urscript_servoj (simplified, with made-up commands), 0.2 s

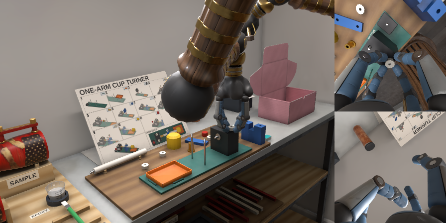R joints 83 52 -103 133 22 -61 38, 679 -242 389, 79 21 -58, 56 15 82, 18, tips 0 34 121, 71 16 184, 0 72 179, -77 0 179. L joints 23 28 -83 102 28 -104 149, 476 -85 126, 1 0 -100, -13 -99 0, 30, tips 0 26 179, 23 0 179, 0 -24 179, -22 0 179. Torso joints 564. Base. Camera -145 686 515, 74 -59 -32, -63 -77 -5
right: servoj([1.4467, 0.9125, -1.7985, 2.3195, 0.3844, -1.0640, 0.6548])
right: rq_move(231)
right: set_thumb([0.000, 0.034, 0.121])
right: set_index([0.071, 0.016, 0.184])
right: set_middle([0.000, 0.072, 0.179])
right: set_ring([-0.077, 0.000, 0.179])
left: servoj([0.3948, 0.4833, -1.4493, 1.7770, 0.4860, -1.8076, 2.6080])
left: rq_move(215)
left: set_thumb([0.000, 0.026, 0.179])
left: set_index([0.023, 0.000, 0.179])
left: set_middle([0.000, -0.024, 0.179])
left: set_ring([-0.022, 0.000, 0.179])
set_torso([0.564])
set_base([0.000, 0.000, 0.0000])

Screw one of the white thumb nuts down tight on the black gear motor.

right: rq_move(232)
right: set_thumb([0.000, 0.035, 0.121])
right: set_ring([-0.077, -0.001, 0.179])
left: servoj([0.4003, 0.5228, -1.4889, 1.7743, 0.5264, -1.7868, 2.4631])
left: rq_move(224)
left: set_thumb([0.000, 0.022, 0.177])
left: set_index([0.018, 0.000, 0.176])
left: set_middle([0.000, -0.019, 0.176])
left: set_ring([-0.017, 0.000, 0.177])
set_base([0.000, 0.000, -0.0002])
